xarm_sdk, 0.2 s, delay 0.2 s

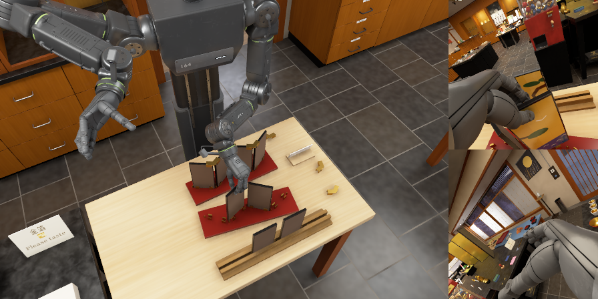R 528 -299 1468, 96 27 -12, 26 -96 -6, 81, tips 13 -10 103, 18 89 104, 3 90 105, -11 90 102, -24 88 86. L 460 -14 996, 31 -18 -93, -84 -51 -18, 4, tips 13 -30 104, 20 -46 105, 6 -46 105, -8 -34 48, -18 -35 43. Base. Camera 1019 -194 2011, -58 15 -80, 30 95 -4
right.set_servo_cartesian([527.8, -299.4, 1468.5, -154.7, -82.5, -10.0])
right.set_gripper_position(850)
right.move_thumb(12.5, -10.4, 103.3)
right.move_index(17.8, 89.0, 104.3)
right.move_middle(3.3, 89.6, 105.3)
right.move_ring(-10.6, 89.9, 102.2)
right.move_little(-23.6, 87.9, 85.8)
left.set_servo_cartesian([459.9, -13.7, 995.6, -169.3, -18.3, -61.9])
left.set_gripper_position(43)
left.move_thumb(12.6, -29.6, 104.4)
left.move_index(20.0, -46.2, 105.4)
left.move_middle(5.5, -46.2, 105.3)
left.move_ring(-8.0, -34.2, 47.6)
left.move_little(-18.0, -34.6, 42.8)
base.move(0.0, 0.0, 0.0)

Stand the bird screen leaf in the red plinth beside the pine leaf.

right.set_servo_cartesian([529.2, -298.8, 1468.0, -154.8, -82.4, -9.9])
left.set_servo_cartesian([456.0, -11.6, 994.7, -168.9, -18.0, -61.0])
left.set_gripper_position(0)
left.move_thumb(13.6, -39.3, 101.4)
left.move_index(19.3, -42.3, 103.8)
left.move_middle(4.6, -42.4, 103.1)
left.move_ring(-9.0, -35.2, 46.7)
left.move_little(-18.0, -35.5, 42.8)
base.move(0.1, 0.0, 0.0)
